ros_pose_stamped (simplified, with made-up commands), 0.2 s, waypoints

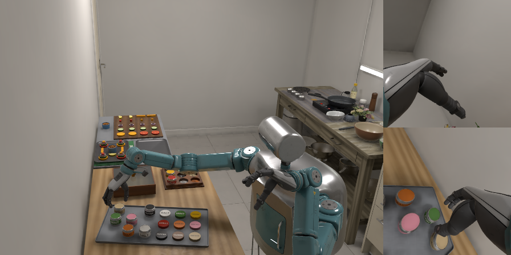R 697 -385 110, -1 0 -100, 98 18 -1, 60, tips 15 10 124, 24 85 125, 6 84 125. L 455 260 468, 88 9 -46, -45 -8 -89, 96, tips 15 12 123, 21 -106 124, 4 -106 125. Base. Camera 1036 1012 1059, -41 -83 -38, -90 44 3
right_pose: {position: {x: 0.6966, y: -0.3846, z: 0.1102}, orientation: {x: -0.642, y: -0.766, z: 0.003, w: 0.005}}
right_gripper: {position: 0.0595}
right_thumb: {thumb_x: 0.0147, thumb_y: 0.0098, thumb_z: 0.1243}
right_index: {index_x: 0.0242, index_y: 0.0845, index_z: 0.1251}
right_middle: {middle_x: 0.0062, middle_y: 0.0842, middle_z: 0.1250}
left_pose: {position: {x: 0.4553, y: 0.2599, z: 0.4677}, orientation: {x: -0.643, y: 0.563, z: -0.353, w: 0.381}}
left_gripper: {position: 0.0960}
left_thumb: {thumb_x: 0.0152, thumb_y: 0.0120, thumb_z: 0.1231}
left_index: {index_x: 0.0212, index_y: -0.1057, index_z: 0.1242}
left_middle: {middle_x: 0.0041, middle_y: -0.1062, middle_z: 0.1253}
base: {forward: 0.0000, left: 0.0000, turn_left: 0.000}

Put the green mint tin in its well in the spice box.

right_pose: {position: {x: 0.7124, y: -0.3772, z: 0.0882}, orientation: {x: -0.643, y: -0.766, z: 0.001, w: 0.001}}
right_gripper: {position: 0.0598}
right_thumb: {thumb_x: 0.0148, thumb_y: 0.0096, thumb_z: 0.1242}
right_index: {index_x: 0.0242, index_y: 0.0847, index_z: 0.1251}
right_middle: {middle_x: 0.0062, middle_y: 0.0844, middle_z: 0.1250}
left_pose: {position: {x: 0.4551, y: 0.2596, z: 0.4679}, orientation: {x: -0.642, y: 0.563, z: -0.354, w: 0.381}}
base: {forward: 0.0001, left: 0.0000, turn_left: 0.000}
